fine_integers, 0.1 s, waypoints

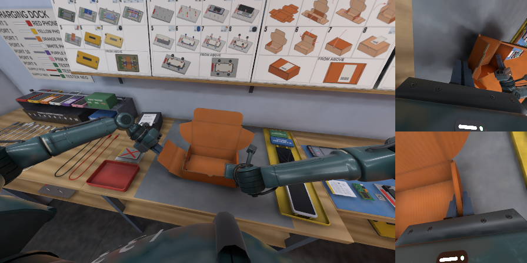R 453 -86 36, 66 1 -75, 0 -100 -1, 9. L 449 219 64, -1 -64 -77, 10 -76 64, 4. Base. Camera 113 15 509, 75 14 -65, 18 -98 0
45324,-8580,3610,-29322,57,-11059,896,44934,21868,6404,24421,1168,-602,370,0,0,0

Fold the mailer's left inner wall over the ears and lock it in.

45512,-8779,2711,-29431,158,-11069,0,45129,20373,7216,24403,1345,-637,1500,-73,7,-3
